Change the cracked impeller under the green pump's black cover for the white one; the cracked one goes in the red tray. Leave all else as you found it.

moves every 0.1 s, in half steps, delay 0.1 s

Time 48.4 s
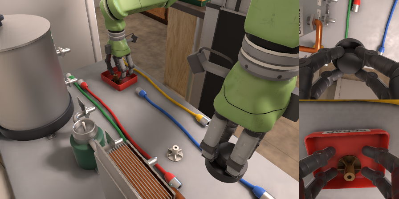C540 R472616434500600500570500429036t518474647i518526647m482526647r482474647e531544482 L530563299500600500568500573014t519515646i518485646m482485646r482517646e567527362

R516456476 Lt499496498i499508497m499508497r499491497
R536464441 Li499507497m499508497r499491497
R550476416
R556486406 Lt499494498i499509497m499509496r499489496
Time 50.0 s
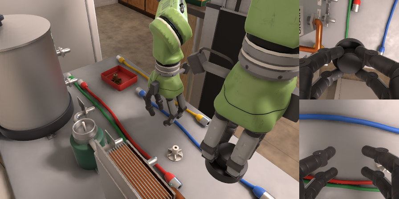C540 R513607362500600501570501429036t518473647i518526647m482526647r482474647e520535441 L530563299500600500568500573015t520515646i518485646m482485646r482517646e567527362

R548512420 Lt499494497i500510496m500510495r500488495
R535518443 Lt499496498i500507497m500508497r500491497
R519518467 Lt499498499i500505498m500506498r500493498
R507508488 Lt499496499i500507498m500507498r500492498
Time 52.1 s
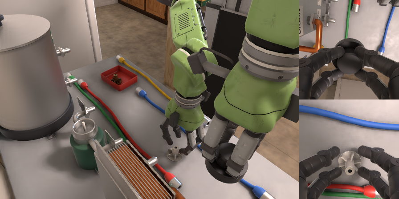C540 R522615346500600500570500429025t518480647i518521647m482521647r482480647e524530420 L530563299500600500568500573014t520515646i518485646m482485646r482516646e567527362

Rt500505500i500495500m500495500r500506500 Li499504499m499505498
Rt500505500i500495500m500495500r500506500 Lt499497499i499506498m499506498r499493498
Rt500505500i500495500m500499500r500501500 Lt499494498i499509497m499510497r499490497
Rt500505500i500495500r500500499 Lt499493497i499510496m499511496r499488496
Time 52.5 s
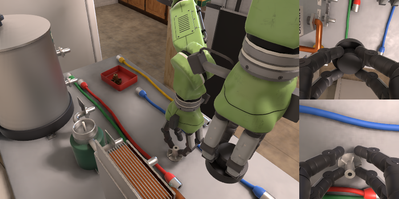C540 R522617346500600500570500429012t518486647i518515647m482516647r482486647e524530419 L530563299500600500568500573015t519515646i518485646m482485646r482517646e567527362

Rt500505500i500495500 Li499510496m499511496r499489496
Rt500505500i500495500 Lt499495498i499508497m499509496r499490497
Rt500504500i500495500 Li499508497m499509496r499491497
Rt500501499i500497498m500495498r500504498 Li499508497m499509496r499491497
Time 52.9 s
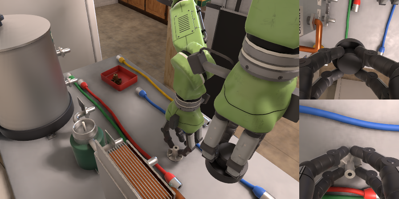C540 R522617346500600500570500429001t518492647i518509647m482516647r482485647e524530419 L530563299500600500568500573013t519515646i518485645m482485646r482516646e567527362

Rt500504497i500493496m500490496r500509496 Li499508498m499509497r499490497
Rt500503498i500494497m500492497r500508497 Li499508497m499509497r499490497
Rt500502499i500497498m500494498r500506498
Ri500497499
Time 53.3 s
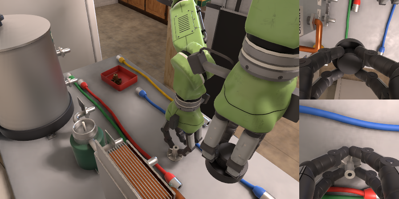C540 R522617346500600500570500429000t518494646i518507646m482515646r482486646e524530419 L530563299500600500568500573014t519515646i518485646m482485646r482516646e567527362

R499494504
R499478504 Li499507498m499509497r499491497
R497456503500496500500
R478436502500484500500
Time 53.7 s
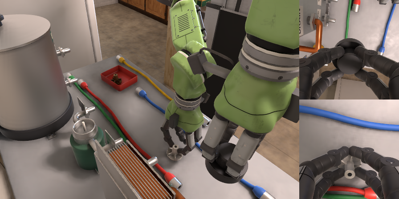C540 R522616346500600500570500429000t518494646i518507646m482515646r482486646e524530420 L530563299500600500568500573014t519515646i518485645m482485646r482516646e567527362

R455426506500472500500
R441422509500466500500 Lt499496499i499507498m499508497r499491498
R436420509502466501500e473486504 Li499507498m499508497r499492498e499498497
R434420509502466501500 Li499507498m499508497r499492498
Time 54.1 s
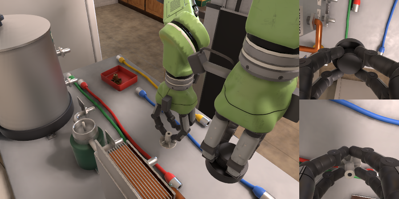C540 R514601346500600499581500442000t518494646i518507646m482515646r482486646e520527424 L530563299500600500568500573014t519515646i518485646m482485646r482517646e567527362

R434422511502464501500 Lt500497498i499505498m499506497r499493497
R430424509502464501500 Lt499498499i499503499m499504498r499495498
R424428507502466501500 Lt499499500i499502500m499503499r499496499
R415442503500466500500 Lt499497499i499504499m499505498r499494498
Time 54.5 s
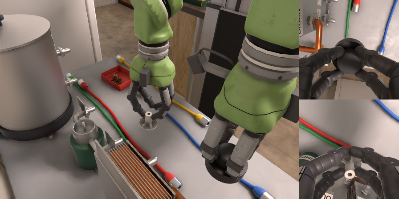C540 R500584348500600500594500465000t518494646i518507646m482515646r482486646e515524425 L530563299500600500568500573015t520515646i518485646m482485646r482517646e567526362

R408456499500466500500 Lt499494497i499510496m499510496r499489496
R403470496502466501500 Lt499494498i499509497m499509497r499490497
R402482494502468501500 Lt499496498i499507497m499508497r499492497
R403498494500468500500 Lt499494498i499510497m499511496r499489496
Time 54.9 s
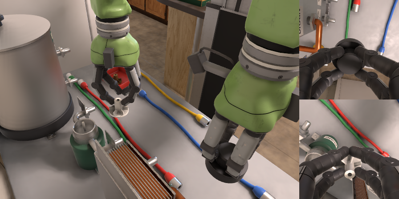C540 R481575348500600500599500489000t518494646i518507646m482515646r482486646e506518421 L530563299500600500568500573014t519515646i518485646m482485646r482516646e567526362

R410510493497472501500 Li499509497m499511496r499489496
R435522496499478502500 Li499509497m499511496r499489496
R462528498499486502500 Li499509497m499510496r499489496
R487520501 Lt499495498i499508497m499509497r499490497
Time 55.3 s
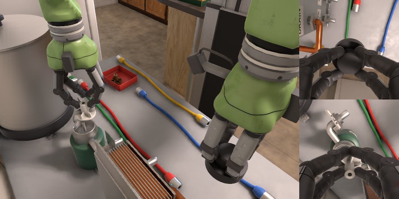C540 R463576346501600501600499508000t518494646i518507646m482515646r482486646e495514416 L530563299500600500568500573014t519515646i518485646m482485646r482516646e567526362

Li498508497m498509497r498491497
R502500505 Li498508497m498509497r498491497
Li498507498m498509497r498491497
Lt500496498i498507498m498508497r498491497
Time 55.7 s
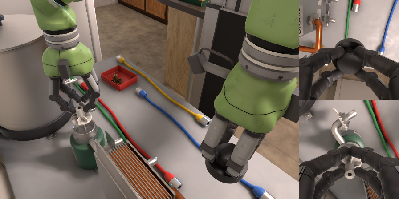C540 R460579346500600501599500512000t518494646i518507646m482515646r482486646e494515415 L530563299500600500568500573014t519515646i518485646m482485646r482516646e567526362

Li498507498m498508497r498491497
R499502502 Li498507497m498508497r498492497
R501512503 Li498508497m498509497r498490497
R501518503 Lt498494498i500511496m500511496r500488496
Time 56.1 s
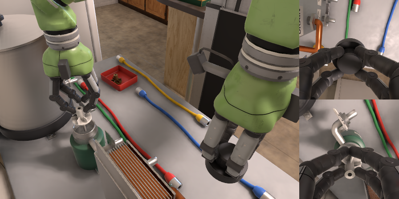C540 R460580346500600500599500512000t518494646i518507646m482515646r482486646e494515415 L530563299500600500568500573014t520515645i518485646m482485646r482516646e567526362

R500522504 Lt498493497i500512495m500512495r500487495
R500522504
R500522504 Li500511496
R501520503 Lm500512495
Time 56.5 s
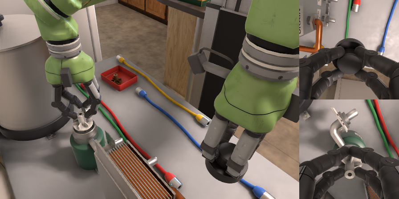C540 R460585345500600501599500512000t518494646i518507646m482515646r482486646e494516415 L530563299500600500568500573013t519515645i518486645m482485646r482516646e567526362

R500520504 Lt499492497i500512496m500513495r500486495
R500516504 Li500513495
hold
Li500512495
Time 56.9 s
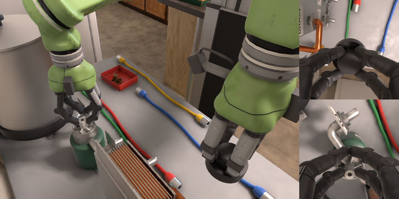C540 R460589345500600501599500512000t518494646i518507646m482515646r482486646e494517415 L530563299500600500568500573013t519515645i518486645m482485646r482516646e567526362

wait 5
R500496504
hold
hold
hold
Rt500500499i500499499m500496499r500504499 Lt499493497i500511496m500512495r500487495
Rt500492500i500507500m500502499r500497500
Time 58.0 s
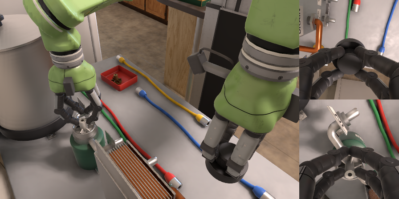C540 R460589345500600500599500512000t518494646i518507646m482515647r482486646e494518415 L530563299500600500568500573013t519515645i518486645m482485646r482516646e567526362

Rt500483501i500516501m500509500r500490500
Rt500482501i500519501m500511500r500488500
hold
hold
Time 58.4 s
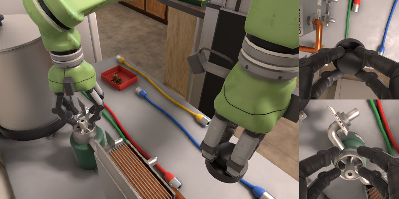C540 R460589346500600500599500512024t518479647i518519647m482522646r482479646e494518415 L530563299500600500568500573013t519515645i518486645m482485646r482516646e567526362

Rt500498500
hold
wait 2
R502486505 L491498512t499492497i499512496m499513495r499486495
R502464507 L473498524
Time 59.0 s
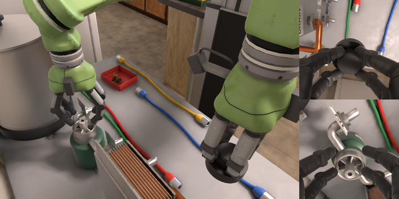C540 R460589346500600500599500512037t518474647i518527647m482526647r482474646e494518415 L530563299500600500568500573013t519515645i518486645m482485646r482516646e567526362

R504448523e498494499 L454496540500498500500e481492516
R507442552 L438496555
R512444580 L427496566500498500500t499493497i499511495m499512495r499487495
R514452596 L424500573500496500500i499511496m499511496r499488496
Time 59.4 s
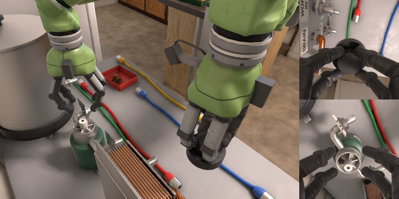C540 R461579350499600500599501512037t518474647i518527647m482527647r482474646e496518420 L521563306500600500567500574013t519515645i518486646m482485646r482516646e564526366

R515454598 L422498573
R515460598 L420504568500498500500
R516464596 L415510559499498502500i499511496m499512495r499487495
R515466594 L412514549499496502500
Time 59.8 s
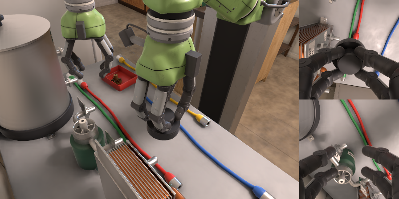C540 R464570370499600499599501512037t518474647i518527647m482527647r482474646e502524437 L504563321501600500566499575013t519515645i518486645m482485646r482516646e556527371

R512470584 L410516544i499511496m499512496r499488496
R512476569 L408520543499496502500i499511496m499512496r499488496
R508486546 L409522542i499511496m499512496r499487496
R505494521 L409524540501498503500i499511496m499512495r499488495
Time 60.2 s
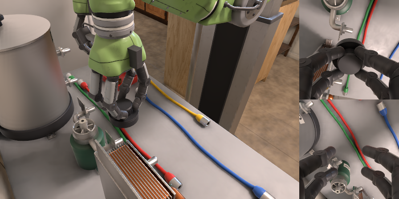C540 R467563387499600499599501512037t518474647i518527647m482527647r482474646e507523450 L484567331501600500564499577013t519515645i518486645m482485646r482516646e545529373

L411530536501498503500i499510496m499511495r499488495
R502500501501500498500 L417536532499496504500t500494498i499510497m499511496r499489496
L437542525i499509497m499510496r499489496
L466546515i499510496m499511496r499488496
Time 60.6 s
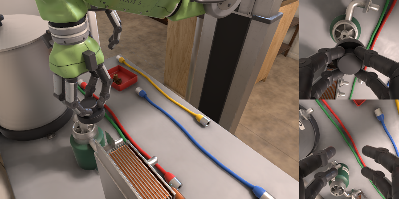C540 R467562390500600500599500512037t518474647i518527647m482527647r482474646e508523452 L465574339502600500562499578013t520515645i518486645m482485646r482516646e532524374

L492536505
L502516501t498495498i500509496m500509496r500490496
L505502498i500508497r500490497
Lt498496498m500508497r500491497
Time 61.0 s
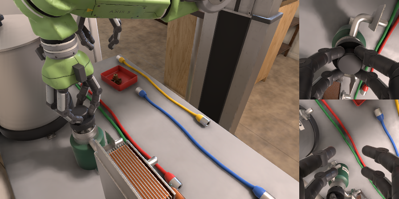C540 R467562390500600500599500512037t518474647i518527647m482527647r482474646e508523452 L460582341500600500562500579013t520515645i518486645m482486646r482516646e530522375

Lt499495498m500509497r500490497e498478495
Lt499493498i500510497m500511496r500488496
R502500501 Lt499492497i500512496m500513495r500486495
R503500499 L504498500
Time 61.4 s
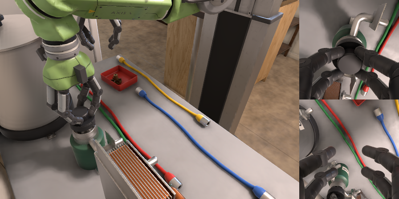C540 R467562390500600500599500512037t518474647i518527647m482527647r482474646e508523452 L460582341500600500562500579013t519515646i518485645m482485646r482516646e530523375

R504500500 Lt499493498i500511496m500511496r500488496
Lt499495498i500509497m500509497r500490497e495474496
Li500507497m500508497r500491497e494474498
Lt499497499i500506498m500506498r500493498e494474498
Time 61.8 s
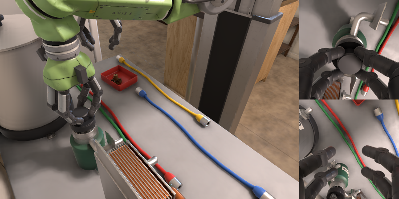C540 R467563390500600500599500512037t518474647i518527647m482527647r482474646e508523452 L461582341500600500562500579013t519515646i518486646m482485646r482516646e530523375

Li500504498m500505498r500494498
Lt499497499
Lt499497499
L504502500i500505499m500505498
L504508500m500506498
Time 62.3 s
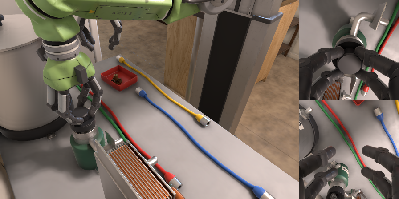C540 R467563390500600500599500512037t518474647i518527647m482527647r482474646e508523452 L461582341500600500562500579015t519515646i518485645m482485646r482517646e530523375

L504512500i500506499r500493498
L502512501
L502512501i500505498m500505498r500494498
L504510501r500495498
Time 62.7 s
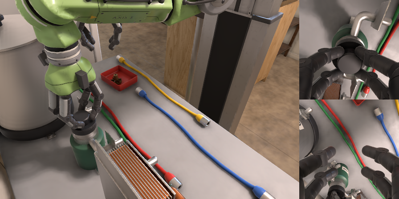C540 R467563390500600500599500512037t518474647i518527647m482527647r482474646e508523452 L461585340500600500562500579014t519515646i518485646m482485646r482517646e531523375

L504506501t499498499i500503499m500504499
Lm499503499r499496499
Lt499497499i499504499m499504499r499494499
Lt499495498i499507498m499507498r499492498
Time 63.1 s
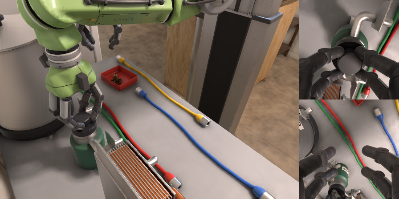C540 R467563390500600500599500512037t518474647i518527647m482527647r482474646e508523452 L461586340500600500562500579015t519516646i518485646m482485646r482517646e530523375

L504500500500506500500t499494498i499508497m499508497r499490497
L504500501500544500500m499507498r499491497
L504500501500584500500t499495498i499507497m499506498r499492497
L504500501500604500500t499496498i499506498m499505498
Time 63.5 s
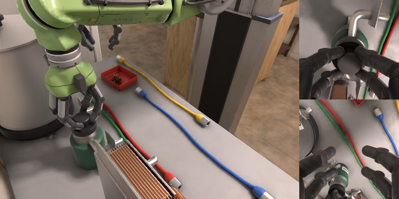C540 R467563390500600500599500512037t518474647i518527647m482527647r482474646e508523452 L461586340500600500577500564014t519515646i518485646m482485646r482517646e530523375

L504500500500608500500i499505498m499505498r499494498
L503498499500606500500i499506498m499505498r499494498
L503498499501606498500t499494498i499509497m499509497r499491497
L503498499500608500500t499492497i499512496m499512496r499488496
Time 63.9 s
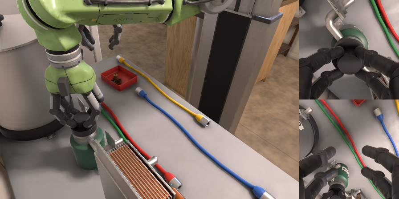C540 R467563390500600500599500512037t518474647i518527647m482527647r482474646e508523452 L461586341500600500600500490014t519515646i518485646m482485646r482516646e531523375

L503498499500608500500i499513495m499512496r499487495
L503498499500608500500i499512496m499511496r499488496
L503498499500608500500t499494497i499510496m499510496r499490496
L503496499500608500500t499495498i499509497m499509497r499491497
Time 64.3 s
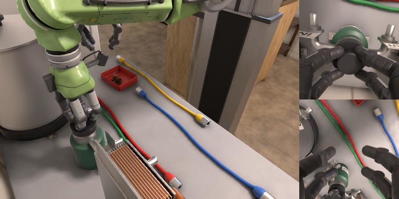C540 R467563390500600500599500512037t518474647i518527647m482527647r482474646e508523452 L461586341500600500562500422013t519514646i518485646m482485646r482516646e530522375

L503496499500606500500t499496498i499508497m499508497r499492497
L502496501500606500500t499495498i499509497m499508497r499492497
L502496501500608500500i499509497m499508497r499492497
L503496499500608500500i499510496m499510497r499490497
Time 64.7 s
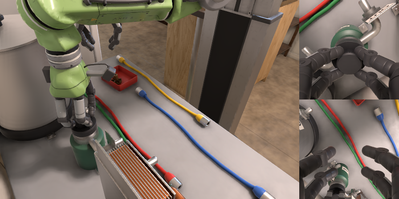C540 R467563390500600500599500512037t518474647i518527647m482527647r482474646e508523452 L461586341500600500488500401014t519515646i518485646m482485646r482516646e530521375

L503496499500606500500t499494498i499511496m499510497r499490497
L502498501499606502500i499511496m499510497r499490497
L502498501499608502500i499510496m499510497r499490497
L502498501500608500500t499496498i499509497m499508497r499492497
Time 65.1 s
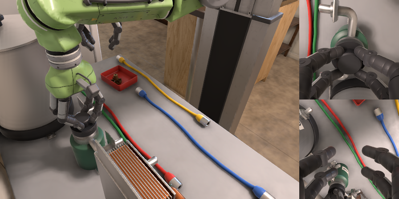C540 R467563390500600500599500512037t518474647i518527647m482527647r482474646e508523452 L461586341500600500421500439014t519514646i518485646m482485646r482516646e530520375

L502498501500608500500i499508498m499507498r499493498
L502498501500608500500t499497499i499506498m499505498r499495498
L502498501499606502500t499498499i499506498m499505498r499495498
L502498501499606502500i499506498m499505498r499495498
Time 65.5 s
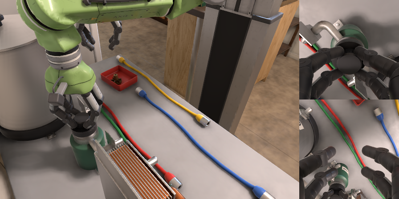C540 R467563390500600500599500512037t518474647i518527647m482527647r482474646e508523452 L461586341500600500401500514014t519515646i518484646m482484646r482516646e530518375

L502498501500608500500i499507498m499506498r499495498
L502498501500608500500t500495498i499509496m499508497r499492497
L502498501500608500500t500494498i499511496m499510497r499490497
L502498501500606500500t499493497i499511495m499510496r499489496
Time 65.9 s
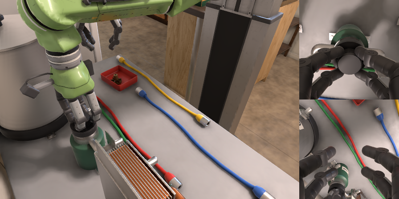C540 R467563390500600500599500512037t518474647i518527647m482527647r482474646e508523452 L461587341500600500433500574014t519515646i518485646m482485646r482516646e530516375

L501498503499606502500i499511496m499510496r499489496
L501496503501608503500t498494498i500510497
L502496501502600501500t499495498i500509497
L502496501500562500500
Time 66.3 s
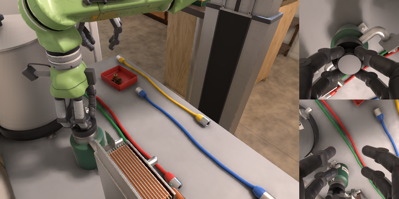C540 R467563390500600500599500512037t518474647i518527647m482527647r482474646e508523452 L461587340500600500515500599013t519515646i518485646m482485646r482516646e530514375

L501496503500524500500m500509497r500490497
Lm500508497
Li500508497
Lt499496499i500506498m500506498r500493498
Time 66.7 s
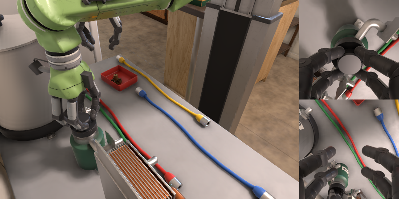C540 R467563390500600500599500512037t518474647i518527647m482527647r482474646e508523452 L461587340500600500534500594014t520515646i518485646m482485646r482516646e529513374

Lt500499499i500502499m500502499r500497499
L504496501500498500500t500501500i500499500m500499500r500501500
Lt500501500i500499500m500499500r500501500
L502496501500496500500t500502500i500498500m500498500r500502500
L501496503500490500500t500502500i500498500m500498500r500503500
L503496503500478500500t499506500i500493500m500493500r500506500
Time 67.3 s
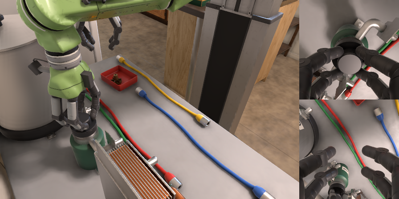C540 R467563390500600500599500512037t518474647i518527647m482527647r482474646e508523452 L461587340500600500532500595017t520517646i518484646m482484646r482518646e529513374

L503496503500446500500t499507500i500492500m500492500r500507500
L504498501500412500500m500493500
L502500501498396499500t499502500i500497500m500497500r500502500
L504500501498392499500
